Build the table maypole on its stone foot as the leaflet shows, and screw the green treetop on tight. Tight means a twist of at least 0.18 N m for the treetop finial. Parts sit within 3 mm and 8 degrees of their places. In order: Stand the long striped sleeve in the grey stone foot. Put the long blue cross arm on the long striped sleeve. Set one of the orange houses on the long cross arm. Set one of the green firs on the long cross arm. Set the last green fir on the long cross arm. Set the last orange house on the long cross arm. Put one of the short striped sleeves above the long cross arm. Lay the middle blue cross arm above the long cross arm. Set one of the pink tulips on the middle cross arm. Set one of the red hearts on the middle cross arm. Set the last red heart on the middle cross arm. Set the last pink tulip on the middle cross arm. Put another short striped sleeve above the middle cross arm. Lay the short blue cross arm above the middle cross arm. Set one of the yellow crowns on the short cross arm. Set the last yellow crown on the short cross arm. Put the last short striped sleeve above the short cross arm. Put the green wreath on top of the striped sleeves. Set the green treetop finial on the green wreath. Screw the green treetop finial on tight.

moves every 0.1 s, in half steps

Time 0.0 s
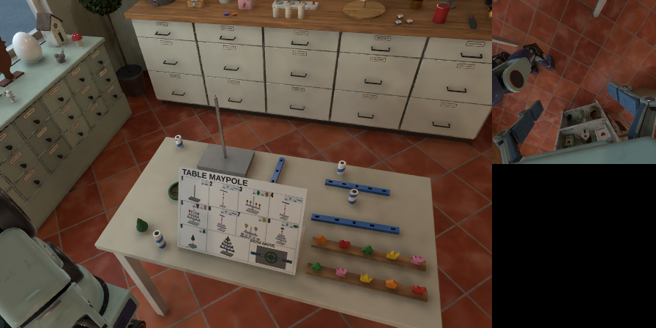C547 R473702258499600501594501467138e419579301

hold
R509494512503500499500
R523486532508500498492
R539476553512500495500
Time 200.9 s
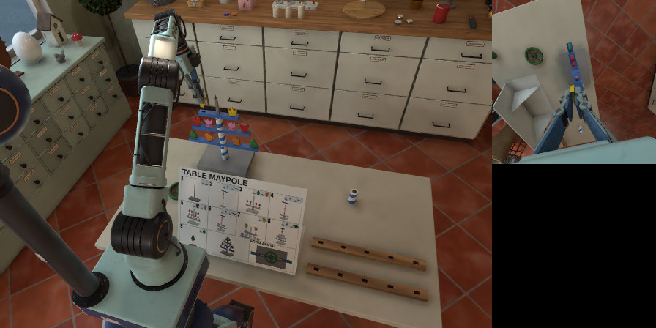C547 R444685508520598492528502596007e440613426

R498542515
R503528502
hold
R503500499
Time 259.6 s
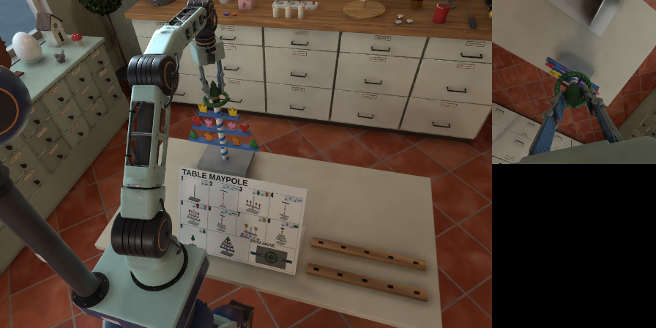C547 R459677506500600499409499459040e440606420

R502502501501564498500
hold
hold
hold
R503500499499500497512
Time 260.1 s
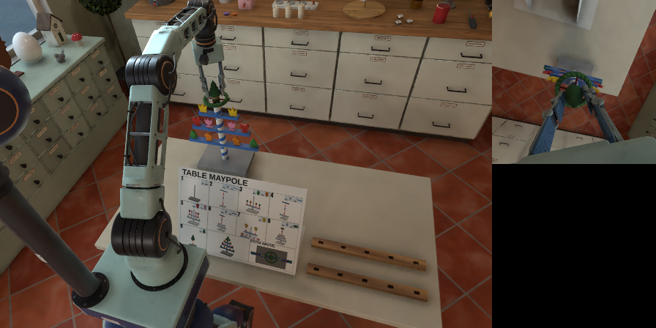C547 R459677506500600499403499478040e439606421

hold
R500500500
hold
R499500502500474500500e511498497
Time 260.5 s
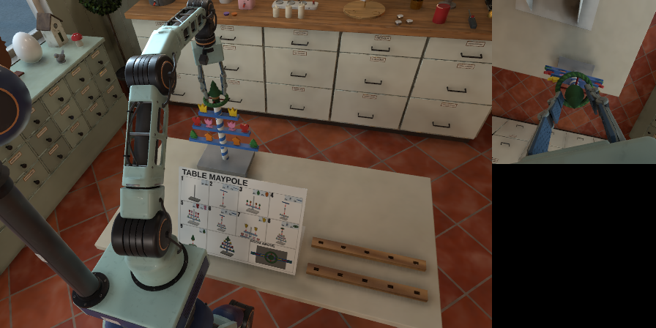C547 R459677506501600499402500478052e438606421

R500500500499430502500
R503500499499402502500
R500500500500392500500
R497500501500390500500
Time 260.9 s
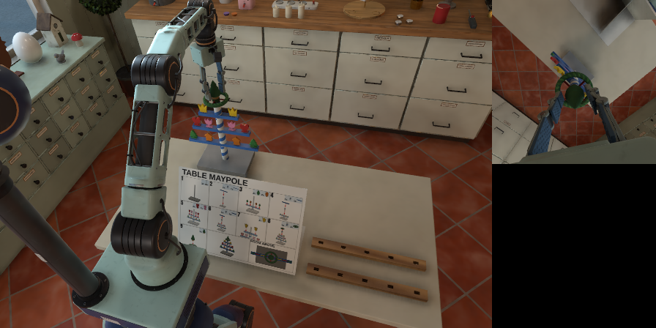C547 R459677506501600499435499424052e442606420

R498500499499390502500
R500500500499390502500
R502500501499390502500
R500500500499390502500
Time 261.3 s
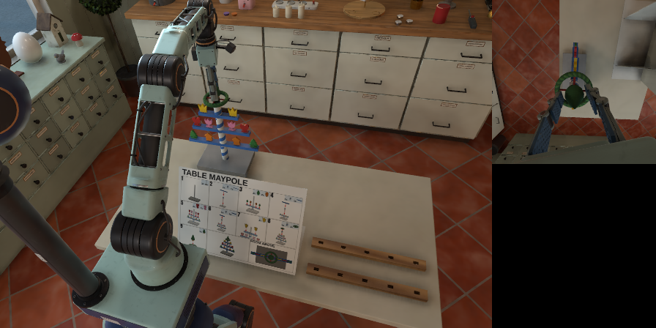C547 R459677506500600498513498401052e445606420

R500500500500392500500
R500500500500392500500
R500500500500392500500
R500502500499390502500e522508499
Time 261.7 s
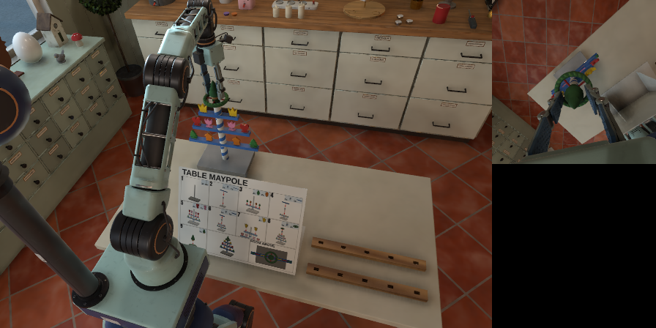C547 R459677506501600499581499441052e448606419

R500500500499390502500
R500500500500392500500
R500500500500392500500
R500500500500390500500
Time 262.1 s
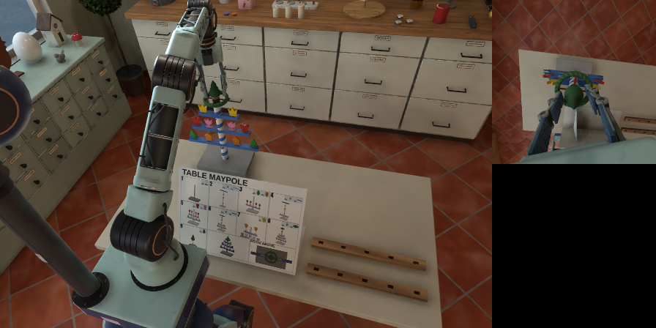C547 R459677506500600499598500519052e452607418

R500500500498390499500
R500500500498390499500
R500500500499392502500
R500500500499392502500e523508500
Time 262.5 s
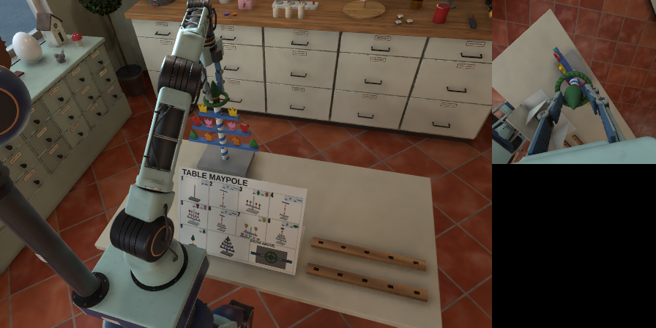C547 R459677506500600499552501585052e455609418

R500500500500392500500
R500502500500390500500
R500500500500392500500
R500500500499392502500
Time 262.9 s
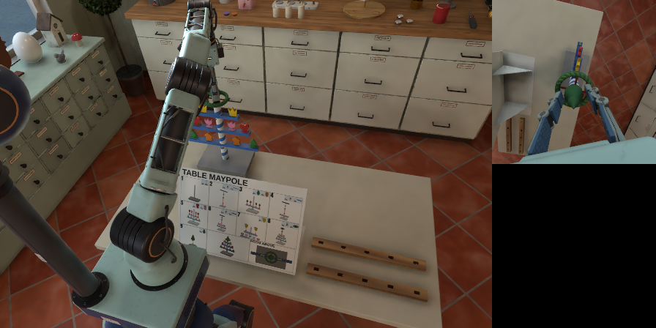C547 R459677506501600499473501596052e459610418

R500500500499392502500
R500500500500392500500
R500500500500392500500
R500500500500416500500
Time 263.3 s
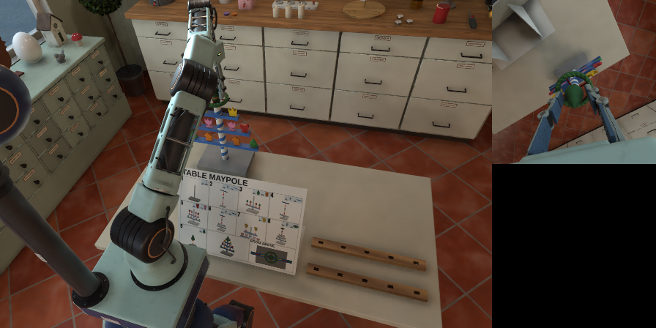C547 R459677506500600499411501546052e462612418

R500500500500458500500
hold
hold
R500502500500500500460
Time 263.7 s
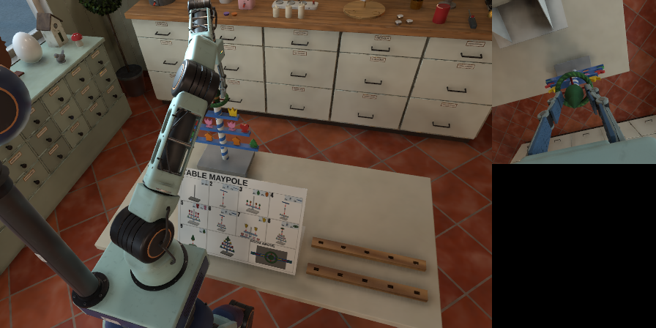C547 R459677506500600499404500529052e463612418

R500502500500500500460
R500500500500500500460
R500500500500500500460
R502500501500500500490
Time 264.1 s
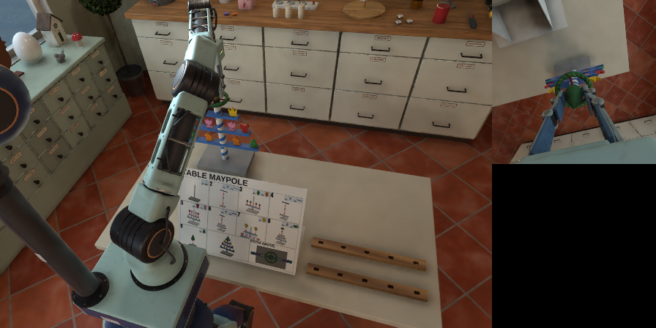C547 R459677506500600499404500529040e463612418

R502500501500500500490
R502500501500526500490e501504503
R502500501500568500500
R502500501500598500500
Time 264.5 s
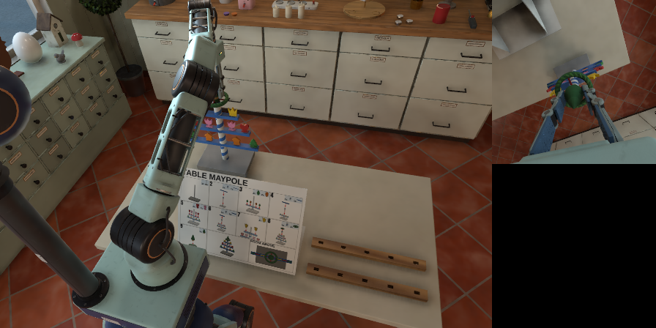C547 R459677506500600499414500550040e463612418

R500500500500608500500
R500500500501610498500
R500500500501606498500
R502500501501606498500
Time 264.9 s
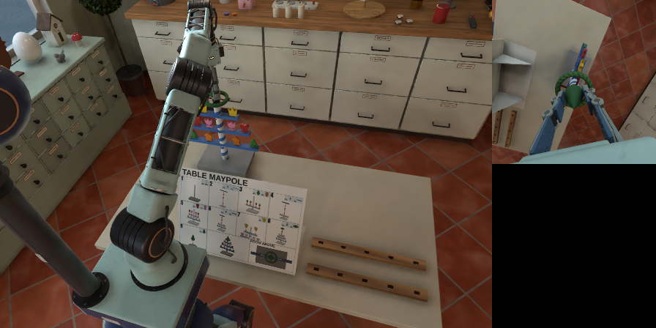C547 R459677506500600499477501597040e459610418

R502500501500608500500
R502500501501610498500
R502500501501608498500e487496502
R501500503501608498500
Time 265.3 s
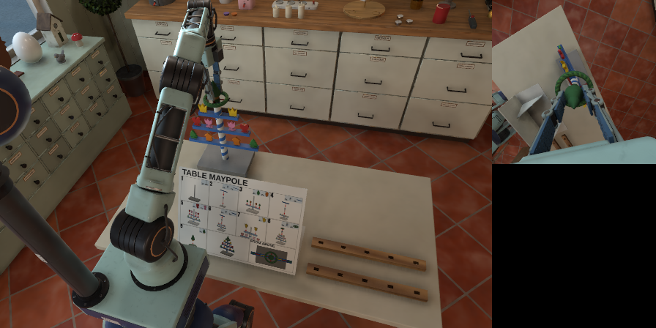C547 R459678506500600499547501588040e456609418

R501500503501610498500
R501500503501608498500
R502500501501608498500
R502500501501608498500
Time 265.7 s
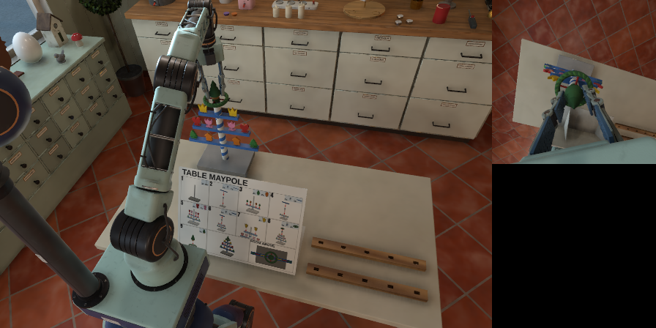C547 R459678505500600498599500516040e452608419

R502500501501608498500
R502500501501610498500
R502500501501610498500
R502500501499610497500
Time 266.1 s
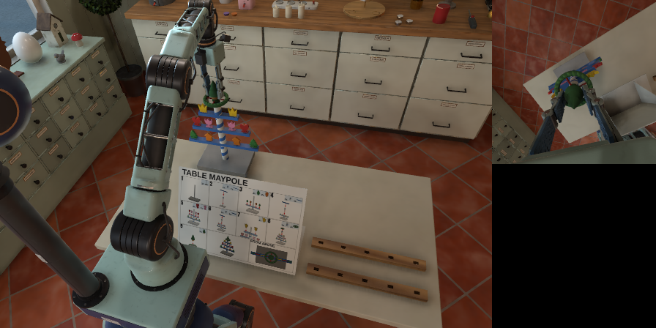C547 R459678505499600499579500439040e448607419

R502500501499608497500
R502500501499608497500e490498501
R502500501501612498500
R502500501501612498500
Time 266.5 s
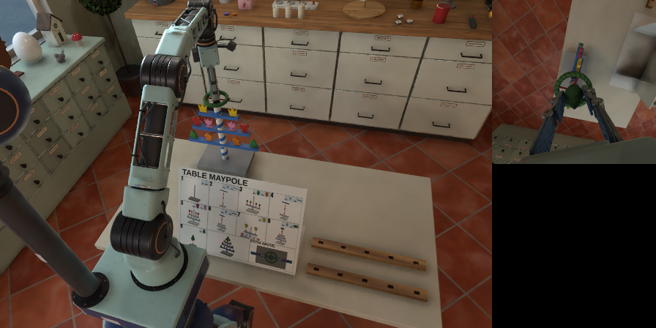C547 R459678506500600498521498402040e446606420

R500500500501610498500
R500500500501612498500
R499500502501612498500
R499500502500588500500
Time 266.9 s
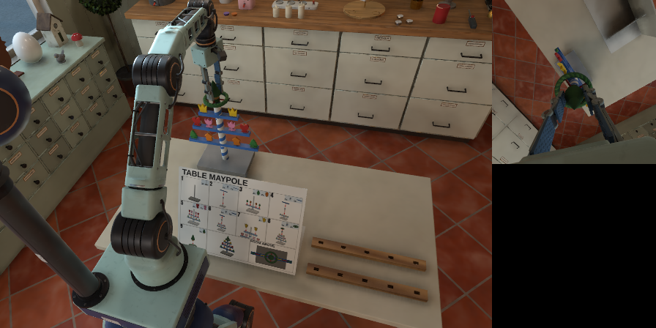C547 R459678505500600499434499425041e442606420

R501500503500542500500
R502500501
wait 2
R502500501501502498520
hold
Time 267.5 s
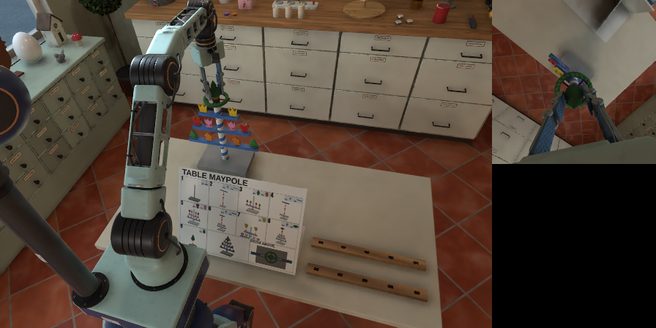C547 R459678505500600498422499437040e441606420

hold
hold
hold
hold
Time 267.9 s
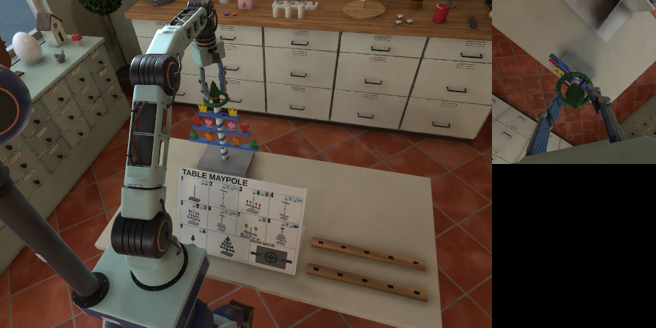C547 R459678506500600499422500438058e441606420

hold
hold
R500490500
R498470499
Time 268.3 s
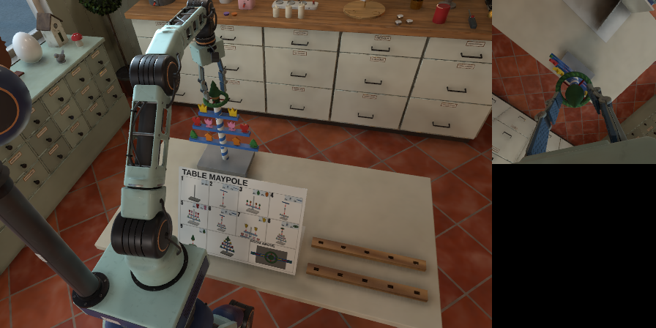C547 R459676506501600499422500438060e441606420

R499446497
R498426492
R495422476
R491428456
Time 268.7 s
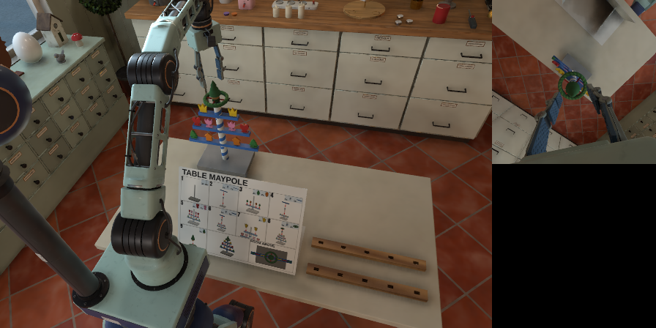C547 R458661502501600499422500438060e440604418

R489434440
R488440437
R488448445
R492460458
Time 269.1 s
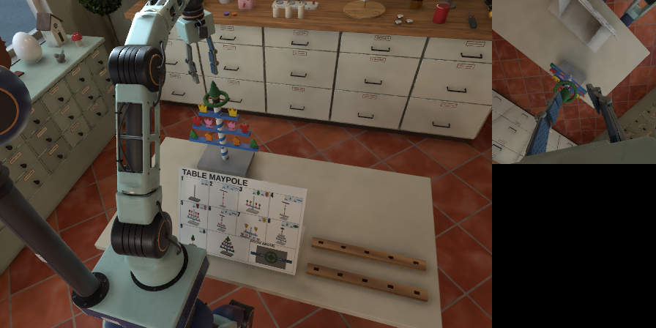C547 R456648490501600499422500438060e438593406

R496476475
R499492490
hold
hold
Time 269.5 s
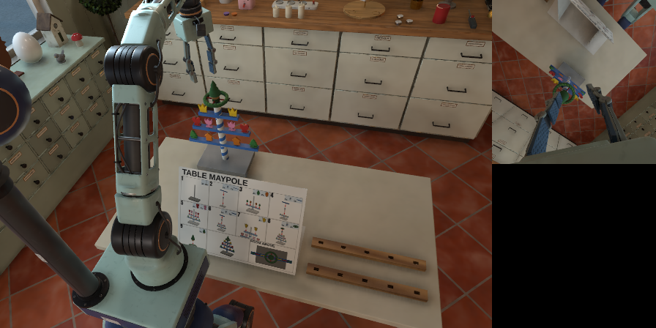C547 R455646487501600499422500438060e437591403

hold
hold
hold
hold
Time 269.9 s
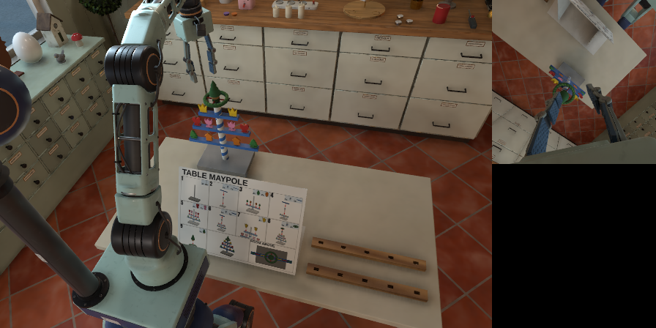C547 R455646488501600499422500438060e437591403

hold
hold
hold
hold
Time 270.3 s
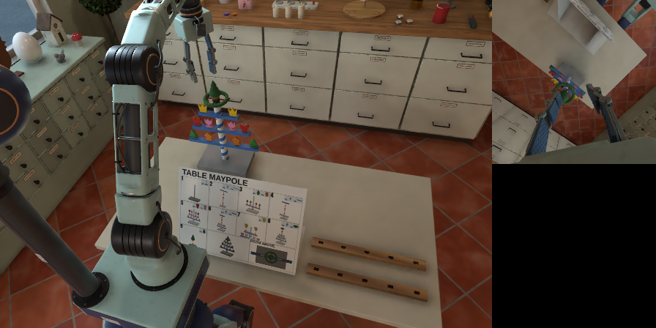C547 R455646488501600499422500438060e437591403

done
